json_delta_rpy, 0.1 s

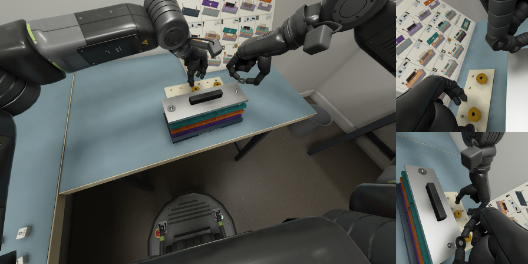R 463 -217 139, 0 0 -100, 66 75 0, 9, tips 17 30 107, 18 63 109, 6 45 65, -10 42 58, -22 41 53. L 563 -103 79, -1 1 -100, -75 66 1, 41, tips 15 -19 124, 24 -75 125, 7 -75 125, -10 -41 66, -21 -39 59. Base. Camera 180 -18 400, 47 -13 -87, -20 -98 4

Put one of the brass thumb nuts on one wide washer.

{"right": {"position": {"x": -0.7, "y": 0.3, "z": 0.7}, "grip": 0.00}, "left": {"position": {"x": 0.4, "y": -0.8, "z": -4.2}, "grip": 0.43}}
